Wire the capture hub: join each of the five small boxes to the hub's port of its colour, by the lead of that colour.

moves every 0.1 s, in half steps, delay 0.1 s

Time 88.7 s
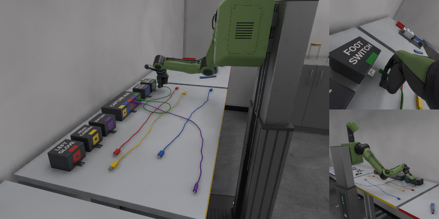C524 R492617613495600501529501596000t518536605i519556607m507545563r490543556e559570570

R486500502498496500500
R488500503
R490498503498498500500
R492498501
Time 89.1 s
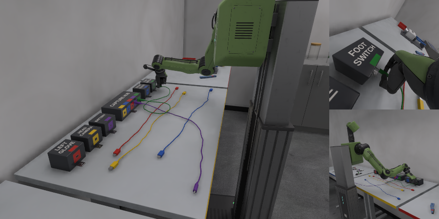C524 R489617613496600499526502596000t518536605i519556607m507545563r490543556e557570569

R492500501
R490500503
R488500503498500502500
R488500503
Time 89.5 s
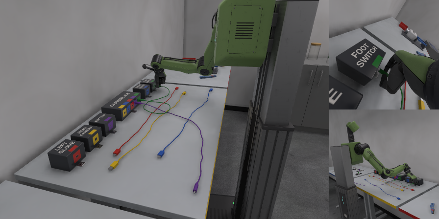C524 R488617614496600498526503597000t517536605i519556607m507545563r490543556e555570569

R490500503
hold
hold
hold
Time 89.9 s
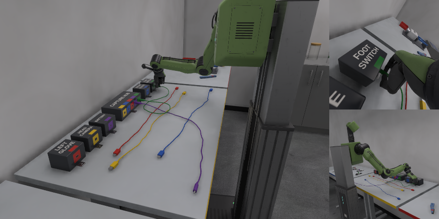C524 R487617614495600497526504597000t517536605i519556607m507545563r490543556e554570569

hold
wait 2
R492498501t505523486i506477479
R488498503t506524485i507476478
R483496504498500502500
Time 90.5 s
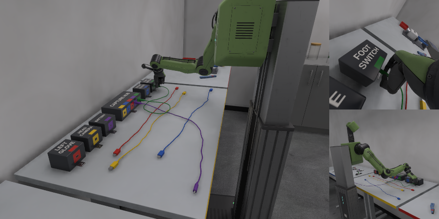C524 R486617614495600497526504596000t517536605i519556607m507545563r490543556e554570569

R479496504
R477496506498498502500
R475496505
R481496504t505525482i506476481
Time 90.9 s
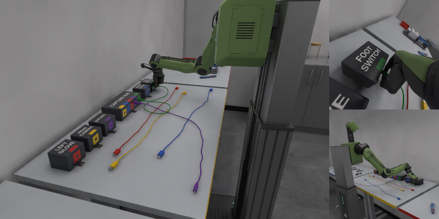C524 R485617615495600496526505596000t516536605i519556607m507545563r490543556e552570569

hold
hold
R490498501
R498498500502498500500
